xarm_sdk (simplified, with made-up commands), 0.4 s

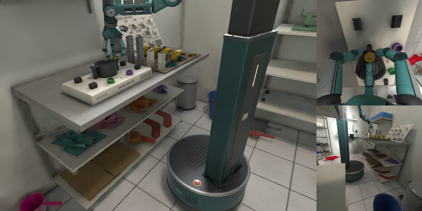R 388 367 925, 0 0 -100, -94 33 0, 39, tips 0 -27 152, 24 14 152, -25 14 152. Base. Camera -515 821 1199, 67 -54 -50, -64 -77 -2
arm.set_servo_cartesian([388.2, 367.4, 924.9, 179.8, -0.1, -109.1])
arm.set_gripper_position(226)
arm.move_thumb(0.0, -27.5, 151.9)
arm.move_index(24.1, 13.9, 151.9)
arm.move_middle(-24.7, 14.3, 152.4)
base.move(0.0, 0.0, 0.0)

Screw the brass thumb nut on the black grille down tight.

arm.set_servo_cartesian([386.8, 366.9, 925.7, 179.8, -0.1, -109.1])
arm.set_gripper_position(132)
arm.move_thumb(0.0, -16.9, 152.4)
arm.move_index(16.1, 9.5, 152.1)
arm.move_middle(-15.7, 9.2, 152.1)
base.move(-0.1, 0.0, 0.0)
